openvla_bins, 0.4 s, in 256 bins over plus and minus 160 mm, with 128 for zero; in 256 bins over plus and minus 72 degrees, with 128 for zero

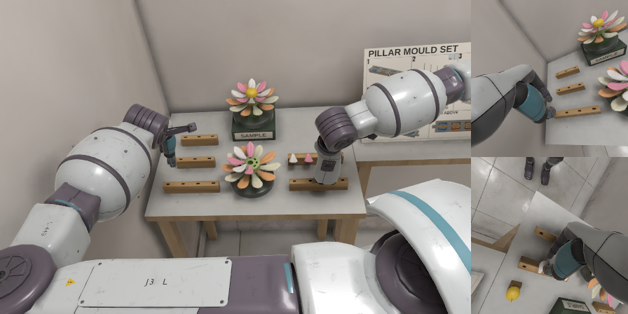R 269 15 1144, 10 -15 98, -14 98 17, 6, tips 21 40 153, 23 77 155, 9 54 93. L -182 0 1076, 11 68 72, 25 68 -69, 5, tips 21 -40 153, 24 -76 155, 8 -55 93. Base. Camera 928, -11 -68 -72

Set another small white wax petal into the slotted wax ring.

129 127 137 128 128 128 6 128 130 128 129 124 128 128 128 128 128 128 128 128 128 128 11 128 128 128 128 128 128 128 128 128 128 128 128
